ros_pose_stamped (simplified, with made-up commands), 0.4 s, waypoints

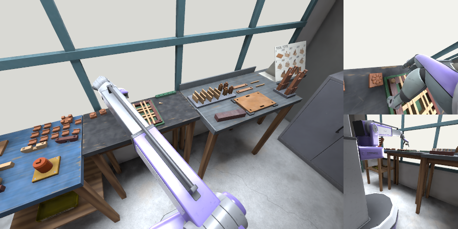R 858 138 898, 0 0 -100, 71 -71 0, 57, tips 16 -4 122, 16 98 120, 6 36 87, -9 31 78, -19 32 71. Base. Camera 32 138 1487, 67 -30 -68, -41 -91 0
pose: {position: {x: 0.8575, y: 0.1384, z: 0.8976}, orientation: {x: -0.924, y: -0.383, z: 0.002, w: 0.001}}
gripper: {position: 0.0566}
thumb: {thumb_x: 0.0155, thumb_y: -0.0045, thumb_z: 0.1219}
index: {index_x: 0.0158, index_y: 0.0981, index_z: 0.1201}
middle: {middle_x: 0.0064, middle_y: 0.0362, middle_z: 0.0871}
ring: {ring_x: -0.0087, ring_y: 0.0313, ring_z: 0.0781}
little: {little_x: -0.0186, little_y: 0.0318, little_z: 0.0709}
base: {forward: 0.0000, left: 0.0000, turn_left: 0.000}

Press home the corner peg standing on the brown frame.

pose: {position: {x: 0.8577, y: 0.1377, z: 0.8972}, orientation: {x: -0.924, y: -0.383, z: 0.002, w: 0.001}}
gripper: {position: 0.0349}
thumb: {thumb_x: 0.0148, thumb_y: 0.0126, thumb_z: 0.1219}
index: {index_x: 0.0151, index_y: 0.0851, index_z: 0.1224}
middle: {middle_x: 0.0064, middle_y: 0.0362, middle_z: 0.0870}
ring: {ring_x: -0.0089, ring_y: 0.0313, ring_z: 0.0778}
little: {little_x: -0.0177, little_y: 0.0320, little_z: 0.0710}
base: {forward: 0.0001, left: -0.0005, turn_left: 0.000}
